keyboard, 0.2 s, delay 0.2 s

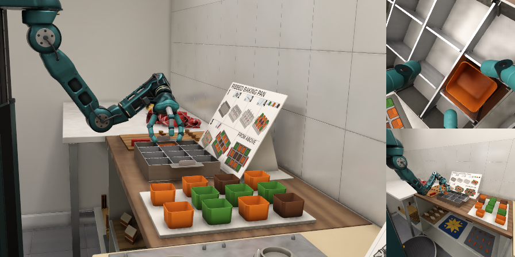R -80 340 1536, 13 88 -45, -24 47 85, 82, tips 0 -49 152, 43 25 153, -42 25 152. Base. Camera 424, 0 20 98, 100 -2 0

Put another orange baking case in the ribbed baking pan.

> r9 s9
